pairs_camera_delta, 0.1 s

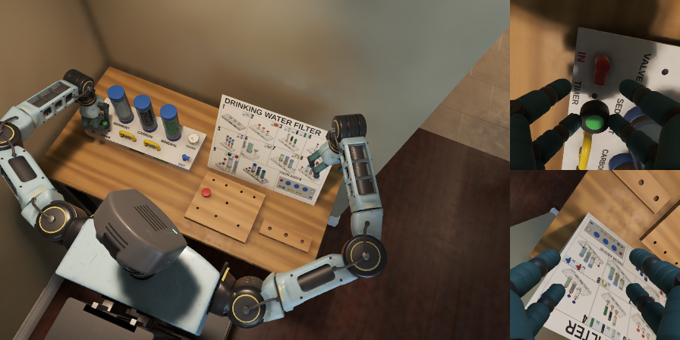R 212 -11 1139, -7 41 91, -95 26 -19, 60, tips 19 -38 131, 19 38 131, -19 38 131, -19 -38 131. L -558 -175 1385, -8 42 91, 19 -89 42, 42, tips 18 29 131, 19 -29 131, -19 -20 130, -19 20 130. Base. Camera 1322, 8 -41 -91

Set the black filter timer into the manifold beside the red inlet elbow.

R: position x=+0 y=+0 z=+0 grip=-1 thumb thumb_x=+0 thumb_y=+0 thumb_z=+0 index index_x=+0 index_y=+0 index_z=+0 middle middle_x=+0 middle_y=+0 middle_z=+0 ring ring_x=+0 ring_y=-1 ring_z=+0 | L: position x=-1 y=+10 z=+19 rotation rx=+0.4 ry=+0.2 rz=+0.0 grip=+1 thumb thumb_x=+0 thumb_y=+1 thumb_z=+0 index index_x=+0 index_y=+0 index_z=+0 middle middle_x=+0 middle_y=+20 middle_z=-7 ring ring_x=+0 ring_y=-20 ring_z=-7 | base forward=+0 left=+0 turn_left=+0.0
